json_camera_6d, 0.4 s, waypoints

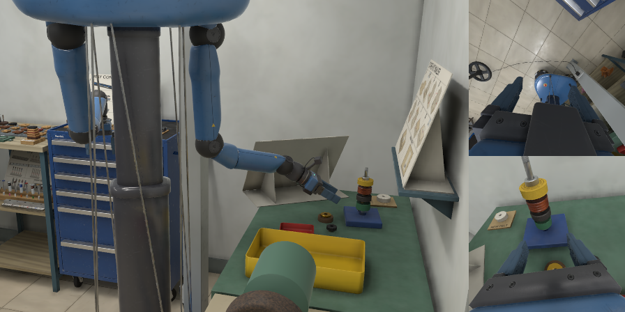R 377 147 1844, 86 51 9, -6 28 -96, 77. L -564 -21 2073, -1 96 28, 99 -2 13, 94. Base. Camera 1568, 2 -96 -28
{"right": {"position": [0.377, 0.147, 1.844], "rotation": [0.511, -0.815, -0.272, -0.062, 0.281, -0.958], "gripper": 0.077}, "left": {"position": [-0.564, -0.021, 2.073], "rotation": [-0.131, -0.276, 0.952, 0.991, -0.022, 0.130], "gripper": 0.094}, "base": [0.000, 0.000, 0.000]}

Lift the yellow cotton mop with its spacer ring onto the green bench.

{"right": {"position": [0.446, 0.077, 1.829], "rotation": [0.506, -0.814, -0.285, -0.097, 0.275, -0.957], "gripper": 0.079}, "left": {"position": [-0.563, -0.021, 2.074], "rotation": [-0.131, -0.276, 0.952, 0.991, -0.022, 0.130], "gripper": 0.094}, "base": [0.000, 0.000, 0.000]}
